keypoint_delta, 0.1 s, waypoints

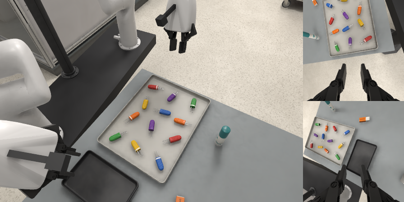R -194 398 136, 45 88 15, -17 25 -95, 34. L 77 450 566, -7 89 -45, -71 27 65, 34. Camera 1465, -3 81 59, 100 3 0

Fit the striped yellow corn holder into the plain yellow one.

R538525530481510498460513506 L477526478492496492501501501
